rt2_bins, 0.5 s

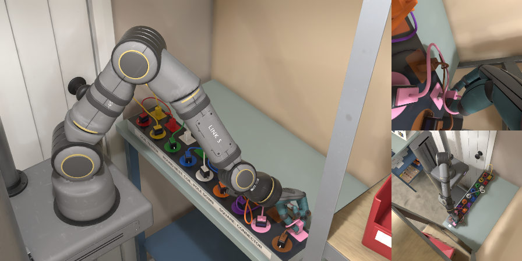R 403 -337 928, 5 -50 -86, 99 -8 11, 3, tips 12 28 104, 15 50 106, 5 38 53. Base. Camera -251 -778 1838, 48 59 -65, 78 -62 1

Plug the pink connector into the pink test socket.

0 131 128 127 128 128 128 255 128 128 128 128 128 128 128 128 128 128 128 128
